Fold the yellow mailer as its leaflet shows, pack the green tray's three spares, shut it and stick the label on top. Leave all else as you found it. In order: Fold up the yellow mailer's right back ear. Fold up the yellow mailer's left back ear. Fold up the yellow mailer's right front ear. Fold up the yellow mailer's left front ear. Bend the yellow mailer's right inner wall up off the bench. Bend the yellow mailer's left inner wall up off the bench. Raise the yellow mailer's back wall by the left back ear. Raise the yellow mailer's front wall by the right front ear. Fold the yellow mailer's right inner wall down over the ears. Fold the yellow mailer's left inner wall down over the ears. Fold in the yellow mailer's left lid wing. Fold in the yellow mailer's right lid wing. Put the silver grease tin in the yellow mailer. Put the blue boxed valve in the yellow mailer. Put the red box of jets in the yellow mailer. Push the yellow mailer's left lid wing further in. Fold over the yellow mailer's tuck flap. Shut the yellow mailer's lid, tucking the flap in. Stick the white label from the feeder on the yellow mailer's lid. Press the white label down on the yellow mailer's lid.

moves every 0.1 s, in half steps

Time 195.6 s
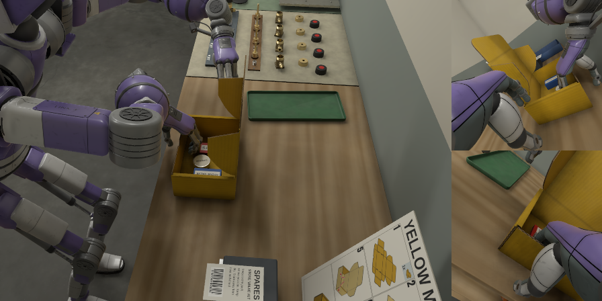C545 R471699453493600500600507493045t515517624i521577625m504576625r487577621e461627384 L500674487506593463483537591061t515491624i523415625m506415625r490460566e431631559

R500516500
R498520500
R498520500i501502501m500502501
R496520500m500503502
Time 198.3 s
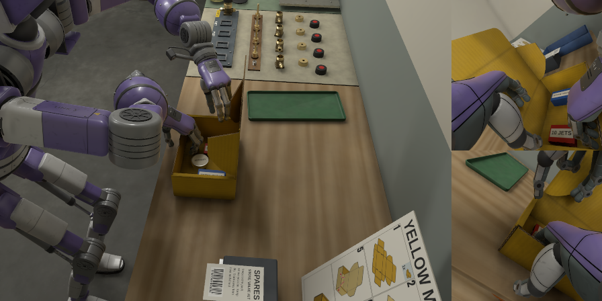C545 R471699454497600501600503493048t515517624i522581625m504578625r487577621e461628384 L498674458516593466459537583061t515491624i523415625m506415625r490460566e439626554

L532502492
Ri500501501 L524502493
Ri500500501 L514500497
Ri499500501
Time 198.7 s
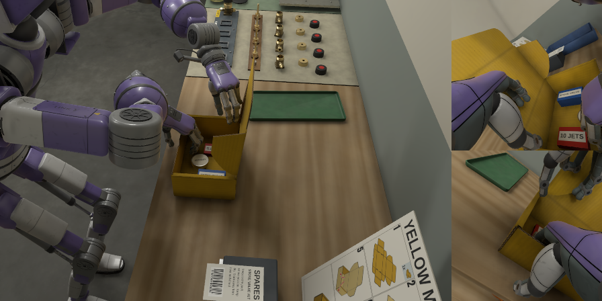C545 R471699454497600501600503493047t515517624i522580626m504577625r487577621e461628384 L502674456517593466459538583061t515491624i523415625m507415625r490460566e442627552

Ri499499501m501503502
Lm499498500
Ri499498501
hold
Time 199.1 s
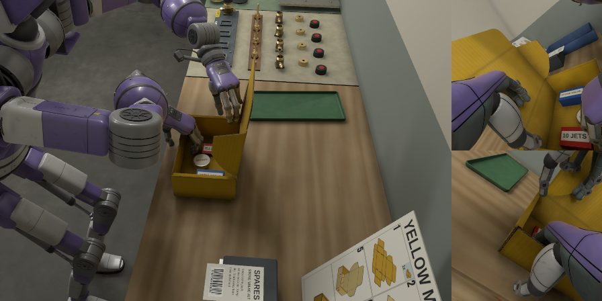C545 R472699454497600501600503493047t515517624i521579626m504577626r487577621e461628384 L502674456517593466459538583062t515491624i523415625m506415625r490460566e442627552

hold
Ri500498500
Ri500497500m500502501
Ri500497499
hold
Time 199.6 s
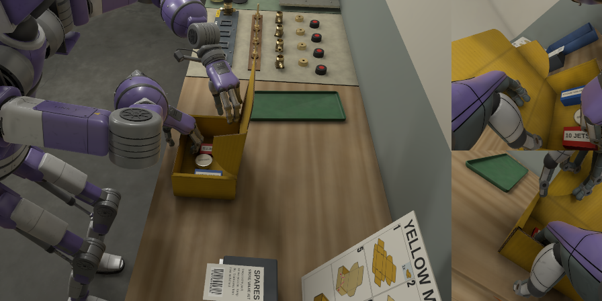C545 R472699454497600501600503493046t515517624i521579626m504577626r487577622e461628384 L502674456517593466459538583062t515491624i523415625m506414625r490460566e442627552

Ri500497499 L492502506500502500500
Ri500496500m500503501 L471502512500504500500e479490519
L453502525500506500500e464494528
L446500541500510502500
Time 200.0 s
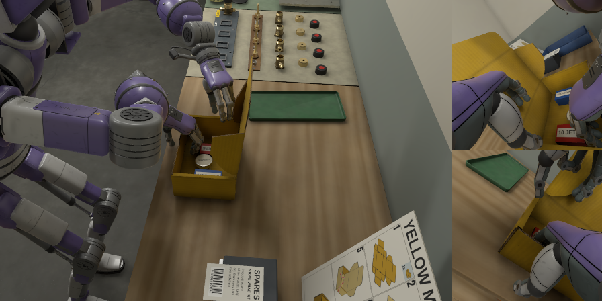C545 R472699454497600501600503493046t515517624i521578625m504577625r487577621e461627384 L497674459517593466461538584062t515491624i523415625m506414625r490460566e438626555

Rm499503501 L457504562500516502500
Ri499495500 L484504577500522500500m500501500
L511502587500524500500
Ri500494500 L537500586500524502500
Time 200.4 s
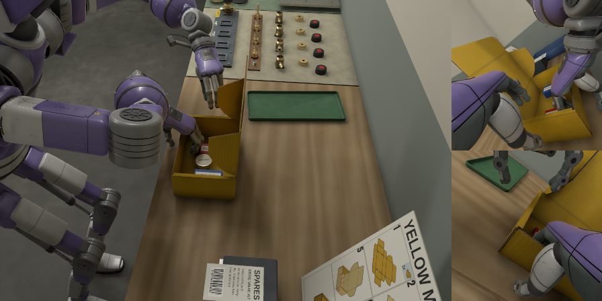C545 R472699454497600501600503493046t515517624i521579625m504577625r487577621e461628384 L491674472512593465471538588062t515491624i523414625m506414625r490460566e427629562

Ri500494500 L550500573500520502500
L551500561500514500500e525504485
Ri500493500 L538500540500508500500e519498489
L519500517
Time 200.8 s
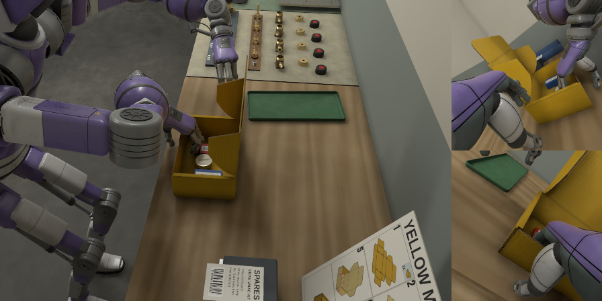C545 R472699454497600501600503493046t515517624i521578625m504577625r487577621e461627384 L500674487507592463482538591062t515491624i523415625m506414625r490460566e431631559

hold
Ri500493500
hold
Ri500492500m500503502
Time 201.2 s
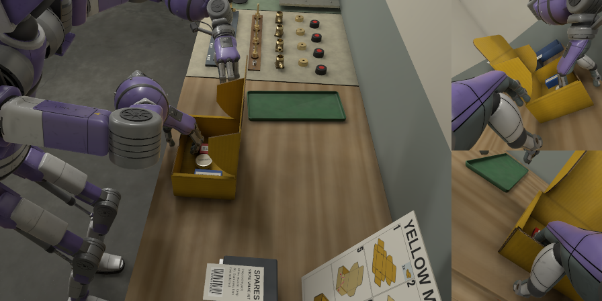C545 R472699454497600501600503493046t515517624i521578625m504577625r487577621e461628384 L501674488507593463483538591062t515491624i523414625m506414625r490460566e432631559

R492518496t500502500i500494500m500499501r500497500 L506502500
R492502496t500508500i500491500m500492500r500492500 L528506498504498504500t500499500i500501500m501501500
R494480496t500501500i500497500m500499500r500494500 L556510493507498510500
R500442498t500505499i500498499m500497499r500495500e501460490 L585514485511498515500
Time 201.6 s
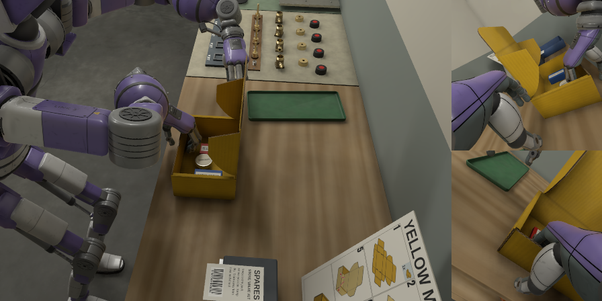C545 R471696453494600500600506493037t515521624i521572626m504573625r487571622e461627383 L509676487502594466480534592061t515491624i523415625m507415625r490460566e437631555

R504408498t501511498i500495499m500497499r500496500e499438488 L598520473515498517500m500501500
R506394498500500500500t500501500i500497500m500497500r500498500e495432488 L575526448513502517500
R508392496502500496500t500501501i500497500m500496500r500497500e493436482 L544530420507506512500
R517396489505498490500t499500501i500497500m500496500e488442469 L513532403504510508500e548512427
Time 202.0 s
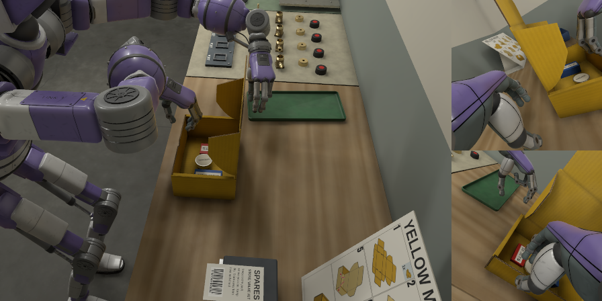C545 R472677453495600501600505493030t515525624i521569625m504570625r487568622e460613381 L522680477492596472479526594060t515491624i523415625m507416625r490460566e455633536

R525398483509496482500i500497500m500496500e480446459 L492536397502512506500
R535394480511496477500t500502500i500499500m500499500 L486526393498512504500
R535404478511498475500t501508499i500496500m500498500 L479538399500514508500
R537402478511498475500t500501500i500501500m500500501 L480526419498514506500
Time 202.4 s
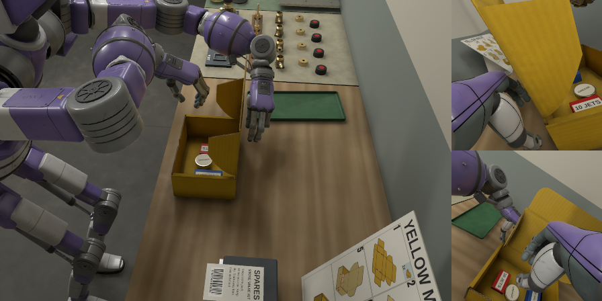C545 R479655449511599509599490495025t515527624i521566625m504567625r487567621e455603371 L519687455484595474487525596060t515491624i523415625m506416625r490460566e462637522

R539402478511496475500t500506499i500497500m500498500e470464454 L477524439498512506500
R537404480511496475500t499497500i500501500m500500501e470468456 L480516467498508504500
R537402480512498473500t500497501m500500499e470472458 L479508485
R541408478511498475500m500501500e472482462 L486504497
